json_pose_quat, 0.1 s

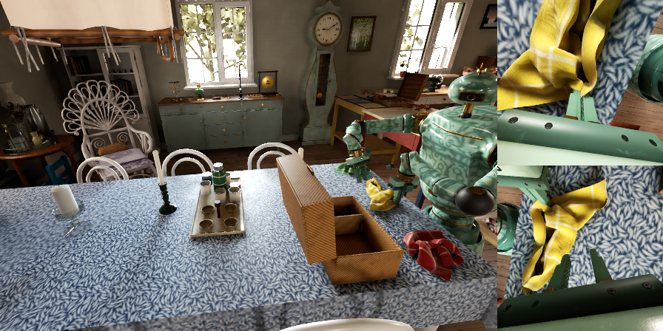R 520 -50 84, -19 40 -90, 92 39 -2, 34. L 400 63 26, 1 -6 -100, -100 -1 -1, 2. Base. Camera 1157 922 683, -6 -90 -44, -100 9 -3
{"right": {"position": [0.520, -0.050, 0.084], "rotation": [0.194, -0.541, -0.810, -0.115], "gripper": 0.034}, "left": {"position": [0.400, 0.063, 0.026], "rotation": [0.019, 0.711, -0.702, 0.023], "gripper": 0.002}, "base": [0.000, 0.000, 0.000]}

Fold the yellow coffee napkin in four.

{"right": {"position": [0.513, -0.045, 0.080], "rotation": [0.161, -0.592, -0.784, -0.097]}, "left": {"position": [0.400, 0.064, 0.026], "rotation": [0.044, 0.710, -0.701, 0.048], "gripper": 0.001}}
